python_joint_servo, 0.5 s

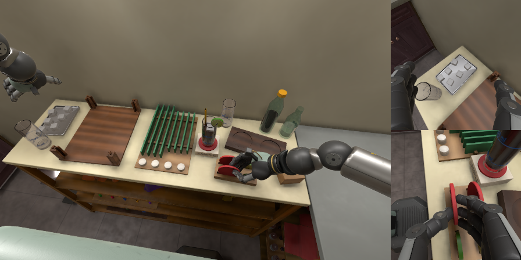R joints 50 58 -78 114 -40 -7 135, 460 -98 82, 18 63 -76, 98 -15 10, 2, tips 0 -12 145, 23 8 147, 0 8 147, -23 8 147. L joints 114 73 -124 87 -60 -34 -129, 595 679 267, 40 59 -70, 72 -67 -15, 126, tips 0 76 145, 23 -74 147, 0 -74 147, -23 -74 147. Torso joints 862. Base. Head 8 52. Camera 129 12 722, 61 8 -79, 14 -99 0
right.servo_j([0.866, 1.006, -1.355, 1.988, -0.697, -0.125, 2.363])
right.gripper.move(0.002)
right.move_thumb(0.000, -0.012, 0.145)
right.move_index(0.023, 0.008, 0.147)
right.move_middle(0.000, 0.008, 0.147)
right.move_ring(-0.023, 0.008, 0.147)
left.servo_j([1.992, 1.270, -2.169, 1.510, -1.055, -0.594, -2.245])
left.gripper.move(0.126)
left.move_thumb(0.000, 0.076, 0.145)
left.move_index(0.023, -0.074, 0.147)
left.move_middle(0.000, -0.074, 0.147)
left.move_ring(-0.023, -0.074, 0.147)
torso.move(0.862)
base.move(0.000, 0.000, 0.000)
head.move(0.140, 0.908)

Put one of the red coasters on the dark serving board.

right.servo_j([1.052, 1.043, -1.316, 2.191, -0.869, -0.250, 2.531])
right.gripper.move(0.000)
right.move_thumb(0.000, 0.001, 0.139)
right.move_index(0.023, 0.001, 0.144)
right.move_middle(0.000, 0.001, 0.144)
right.move_ring(-0.023, 0.001, 0.144)
left.servo_j([1.992, 1.270, -2.169, 1.510, -1.054, -0.594, -2.246])
head.move(0.143, 0.907)
